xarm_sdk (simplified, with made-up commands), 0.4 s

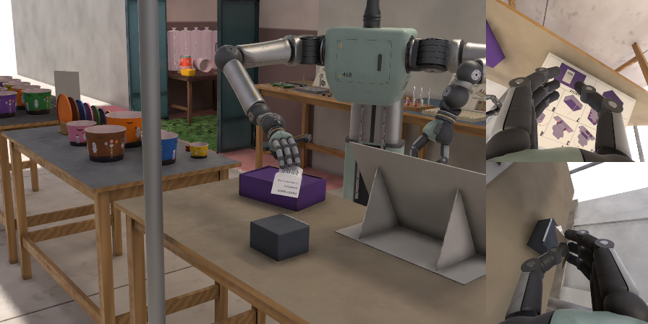R 705 -34 192, 75 58 -32, 34 8 94, 0, tips 0 -7 144, 23 6 146, 0 7 147, -23 4 145. L 441 295 170, 37 -26 -89, 9 97 -24, 22, tips 0 21 145, 23 -19 146, 0 -19 146, -23 -19 146. Base. Camera 2203 589 625, -86 -44 -25, -46 89 1
right.set_servo_cartesian([704.7, -34.3, 191.9, 108.7, -7.9, 124.8])
right.set_gripper_position(0)
right.move_thumb(0.0, -6.6, 144.2)
right.move_index(23.0, 5.6, 145.7)
right.move_middle(0.0, 7.5, 146.7)
right.move_ring(-23.0, 4.1, 145.2)
left.set_servo_cartesian([441.1, 294.9, 169.9, -164.8, 22.1, -179.4])
left.set_gripper_position(148)
left.move_thumb(0.0, 20.7, 144.8)
left.move_index(23.0, -18.5, 146.3)
left.move_middle(0.0, -18.9, 146.3)
left.move_ring(-23.0, -19.1, 146.3)
base.move(0.0, 0.0, 0.0)

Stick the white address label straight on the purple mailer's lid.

right.set_servo_cartesian([706.3, -33.0, 190.7, 108.7, -7.9, 124.7])
right.move_thumb(0.0, -3.6, 143.2)
right.move_index(23.0, 4.7, 144.7)
right.move_middle(0.0, 0.5, 143.7)
right.move_ring(-23.0, 4.0, 145.0)
left.set_servo_cartesian([442.6, 296.1, 168.8, -164.7, 22.1, -179.4])
left.set_gripper_position(146)
left.move_thumb(0.0, 21.1, 144.3)
left.move_index(23.0, -18.4, 146.7)
left.move_middle(0.0, -18.4, 146.6)
left.move_ring(-23.0, -19.4, 146.4)
base.move(-10.3, -3.9, -1.7)
